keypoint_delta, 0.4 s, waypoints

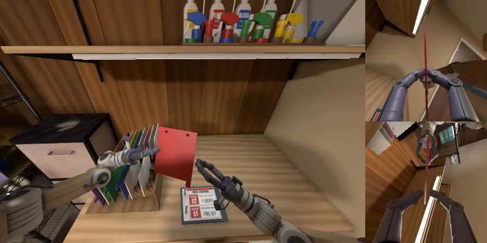R 59 343 272, -78 -39 49, -28 -49 -82, 11, tips 0 -13 146, 0 14 147. L -95 335 331, 92 -37 -9, -29 -51 -81, 0, tips 0 7 145, 0 -7 146. Base. Head -2 32. Camera 1502, 0 53 85, 100 0 0

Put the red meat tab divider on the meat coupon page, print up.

R480490513497495492503505509t500508500i500491500 L499500500t500474483i500538472 B500500500 E501500
